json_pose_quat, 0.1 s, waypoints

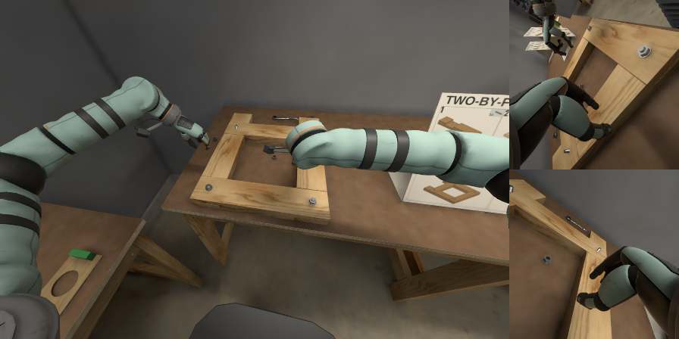R 560 -22 103, 20 10 -97, 96 -22 18, 17, tips 13 19 104, 12 60 105, 5 36 62. L 563 288 102, 21 2 -98, -2 100 2, 17, tips 13 -18 104, 13 -60 106, 5 -36 62. Base. Camera 170 17 461, 66 15 -74, 19 -98 -3
{"right": {"position": [0.560, -0.022, 0.103], "rotation": [0.026, 0.775, 0.622, 0.109], "gripper": 0.017, "thumb": [0.013, 0.019, 0.104], "index": [0.012, 0.060, 0.105], "middle": [0.005, 0.036, 0.062]}, "left": {"position": [0.563, 0.288, 0.102], "rotation": [0.107, -0.009, 0.994, 0.009], "gripper": 0.017, "thumb": [0.013, -0.018, 0.104], "index": [0.013, -0.060, 0.106], "middle": [0.005, -0.036, 0.062]}, "base": [0.000, 0.000, 0.000]}

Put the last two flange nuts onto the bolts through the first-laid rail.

{"right": {"position": [0.560, -0.020, 0.103], "rotation": [0.027, 0.775, 0.622, 0.109], "gripper": 0.016, "thumb": [0.012, 0.019, 0.104], "middle": [0.005, 0.037, 0.062]}, "left": {"position": [0.562, 0.290, 0.102], "rotation": [0.104, -0.009, 0.995, 0.007], "gripper": 0.018, "index": [0.013, -0.061, 0.105], "middle": [0.005, -0.037, 0.062]}, "base": [0.049, 0.029, -0.006]}
